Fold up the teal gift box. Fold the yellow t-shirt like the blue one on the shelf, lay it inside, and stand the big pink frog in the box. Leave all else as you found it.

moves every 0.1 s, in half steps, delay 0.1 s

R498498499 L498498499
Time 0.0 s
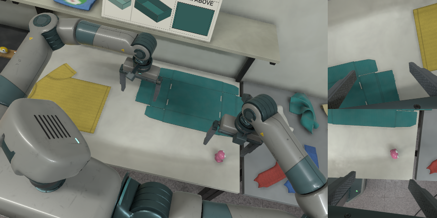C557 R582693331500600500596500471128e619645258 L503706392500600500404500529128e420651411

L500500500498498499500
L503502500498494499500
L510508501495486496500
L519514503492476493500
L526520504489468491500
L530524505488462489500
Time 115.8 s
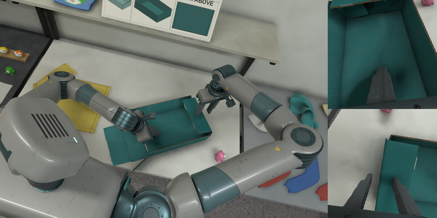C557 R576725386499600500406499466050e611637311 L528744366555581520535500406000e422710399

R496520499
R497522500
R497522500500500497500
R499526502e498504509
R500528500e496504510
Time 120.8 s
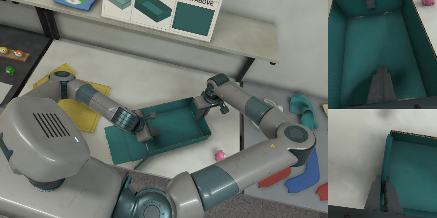C557 R576738387500600501406500466009e610642314 L528744367555581521535500406000e422710399

R494502495500498500507
hold
R495502496500500500507
hold
hold
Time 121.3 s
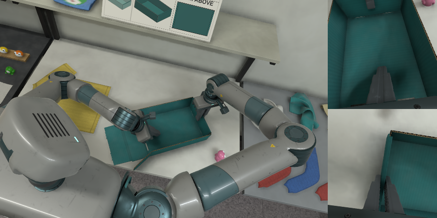C557 R576738387500600501406501466010e611642314 L528744367555581521535500406000e422710399

hold
R495504496
R495506496
R495508496
R497510497
R497512497
R497514497
R497514497
R497514497
R498514496
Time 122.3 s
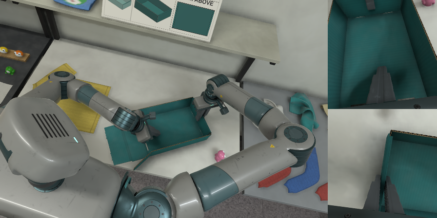C557 R576739387500600501406500466010e611642314 L528744367555581521535500406000e422710399

hold
hold
hold
hold
hold
R497506497497498500514
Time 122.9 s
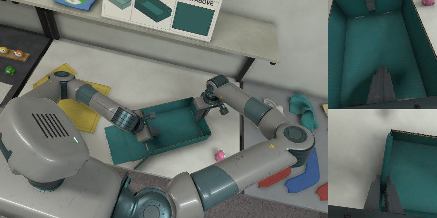C557 R576739387500600501406500466010e611643314 L528744367555581521535500406000e422710399

R497504497
R500498500
R502494501501500498500
R502492501
R500492500
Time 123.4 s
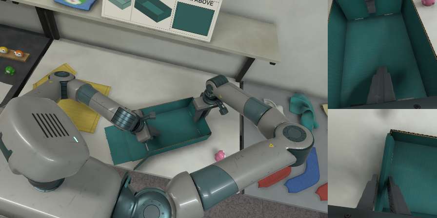C557 R576740386500600500406500465025e610643315 L528744367555581521535500406000e422710399

R500494500
hold
hold
R500498500504500501500
R500498500509500502500
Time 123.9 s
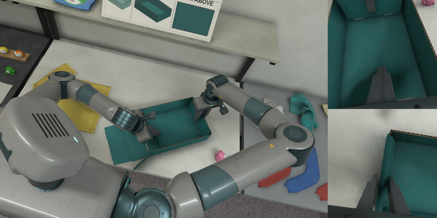C557 R576739386500600500406500465025e611643314 L528744367555581521535500406000e422710399

R500498500519500506500
R501498498526500510500
R501498498532500512500
R500498497536500513500
R498498499539500513500e527528412
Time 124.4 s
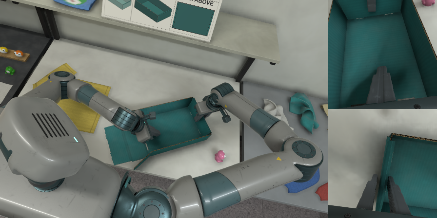C557 R576739387494598517406500466024e615645304 L528744367555581521535500406000e422710399

R498498499541500514500
R498498499541500514500
R498498499541500514500
R498498499538498514500
R500498500535498512500
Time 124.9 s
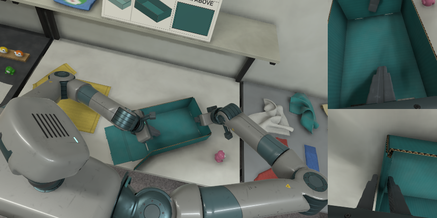C557 R576739387484588545406500466024e620652285 L528744367555581521535500406000e422710399

R500496500526500510500
R498498499519500506500
R498498499
hold
hold
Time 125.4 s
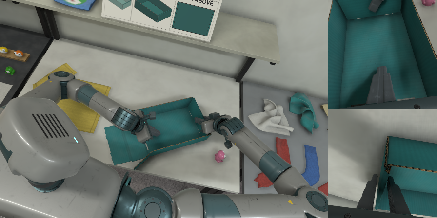C557 R576739386479579558406500465024e621658273 L528744367555581521535500406000e422710399

R500500500500500500496
hold
R501498498500500500496
hold
R501498498501500498496
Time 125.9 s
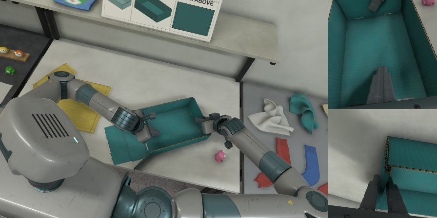C557 R576739386478579558406500465019e621658273 L528744367555581521535500406000e422710399

R500498500
R500498500501500498496
hold
R500498500498500499497
hold
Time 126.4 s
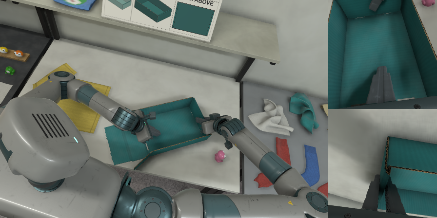C557 R576739386478578558406500465013e621658273 L528744367555581521535500406000e422710399

R498498499498500499497
hold
R498498499500500500497
hold
L497508500
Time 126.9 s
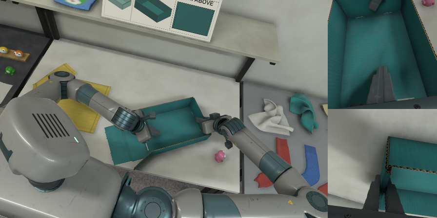C557 R576739386479579558406500465011e621658273 L528744367555581521535500406000e422710399

L499502502
R497498500501500498497 L500492506
L503472508
L508452512499500502500
L511440512
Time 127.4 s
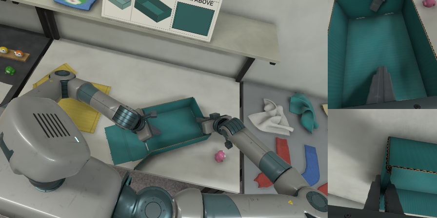C557 R576739387479579558406500466009e621658273 L528742368555581521535500406000e423709399

R497498497500500500500 L517438514
L530442523
R498500499 L545446534
R498502499 L560448544
R498504499 L569448552
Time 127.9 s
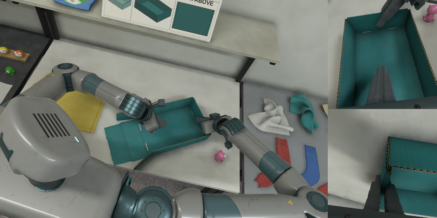C557 R576739386479579558406500466009e621658273 L535730373554582520535500406000e428700402

R498506499 L573448556500500500500
R498508499 L576450556
L573460553
L571472549
L568486546
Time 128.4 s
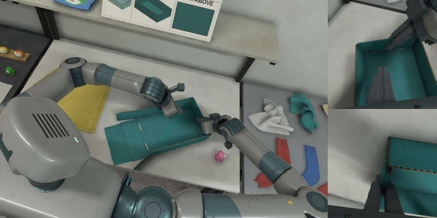C557 R576739387479578558406500466009e621658273 L551720384553582519535500406000e438690402

L567494545
L567500542
L565504541
L561506537
L553508533
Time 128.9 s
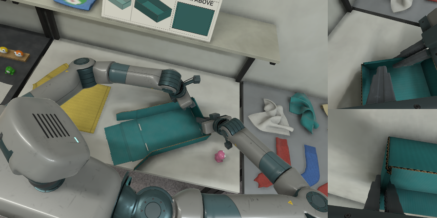C557 R576739387479578558406500466009e621658273 L566720394553582519534500406000e448686398

L539510526
L525514517
L513518509
L506518502
hold
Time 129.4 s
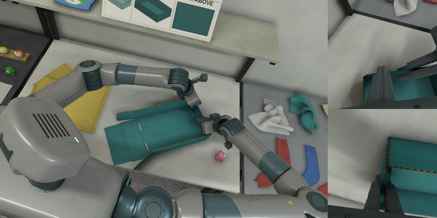C557 R576739387479578558406500466009e621658273 L573723398554582520535500406000e454685395

L498504499
hold
hold
hold
L500502500
L500504500
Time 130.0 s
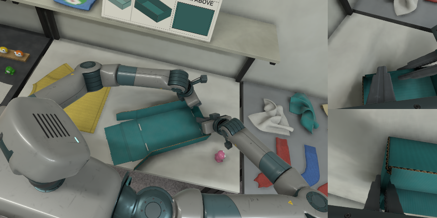C557 R576739387479578558406500466009e621658273 L573724398554582520535500406000e454686395

L502506501
L500506500
L500506500
L498506499
L498504499
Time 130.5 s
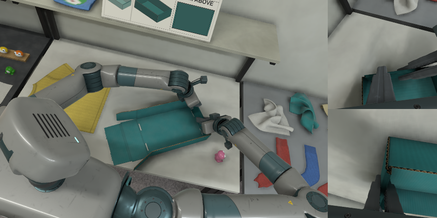C557 R576739387479578558406500466009e621658273 L573725399554582520535500406000e454687394

L498506499
L498508499
L498510499
L498512499
L498514499
L498516499
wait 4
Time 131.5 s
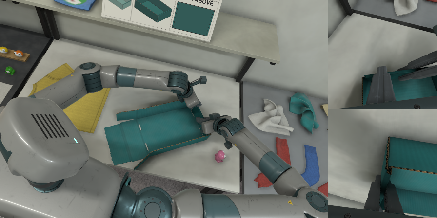C557 R576739387479578558406500466009e621658273 L573725399555581520535500406000e454687394

hold
hold
L498516499
hold
hold
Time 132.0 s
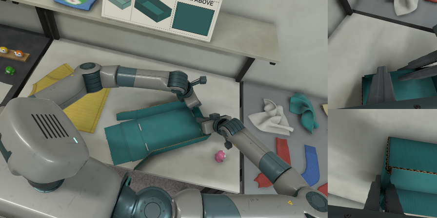C557 R576739387479578558406500466009e621658273 L573725399555581520535500406000e454687394

R498508499
hold
R498510499
R498512499
hold
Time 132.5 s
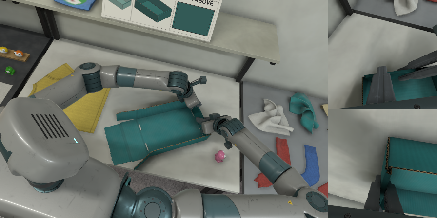C557 R576739387479578558406500466009e621658273 L573725399555581520535500406000e454688394

R498514499
hold
hold
hold
hold
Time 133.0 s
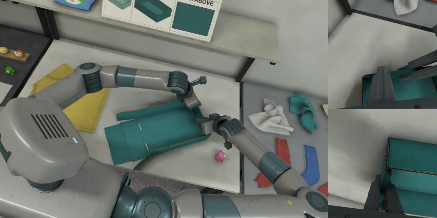C557 R576739387479578559406500466010e621658273 L573726399555581520535500406000e454688394

hold
hold
R498510499498500499511
R498508499
R497500500
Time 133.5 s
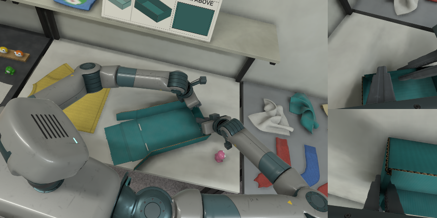C557 R576740386479579558406500466021e621658273 L573726399555581520535500406000e454688394

R497492500
R498490499 L498514499
R498492499 L500516500
hold
hold
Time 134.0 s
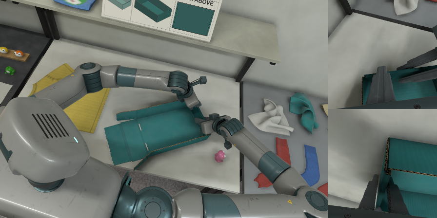C557 R576740386479579558406501466021e621658273 L574726399555581520535500406000e454688394

L498518499
hold
hold
hold
hold
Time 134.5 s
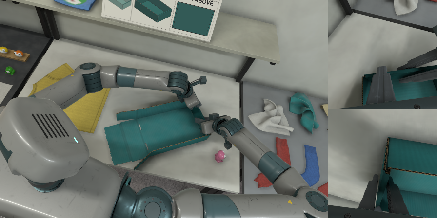C557 R576739386479579558406501466021e621658273 L574726399555581520535500406000e454688394

R500500500
hold
hold
R500500500500500500497
hold
hold
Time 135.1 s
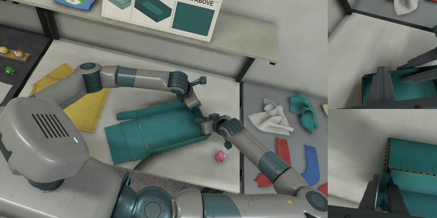C557 R576740386479579558406501466020e621658273 L574726399555581520535500406000e454688394

R498498499500500500497
hold
R498498499500500500497
hold
R498500499500500500497
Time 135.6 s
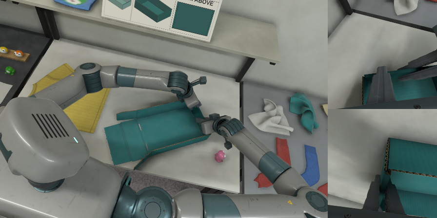C557 R576740386479579558406500466012e621658273 L574726399555581520535500406000e454688394

hold
L500516500
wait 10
R497502500
R497504500
R497506500
R497508500
R498510499
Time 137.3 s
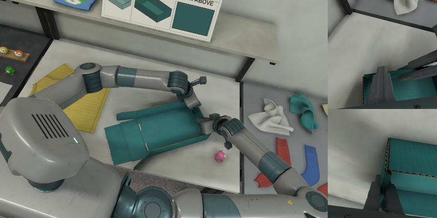C557 R576740386479579558406500466010e621658273 L573726399555581520535500406000e454688394

R498512499
hold
hold
hold
hold
R497504500500498500512
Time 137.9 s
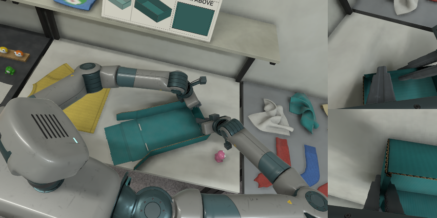C557 R576740386479579558406500466010e621659273 L573726399555581520535500406000e454688394

R497502500
R499498502
R498492499
hold
R498496499
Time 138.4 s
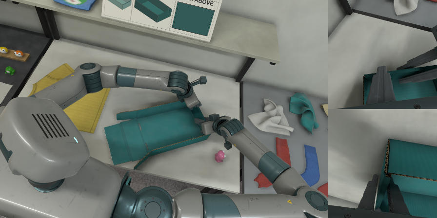C557 R576740386478579558406500465022e621659273 L574726399555581520535500406000e454688394

L500512500
L498508499
L498504499
L498500499
L498496499
L498492499
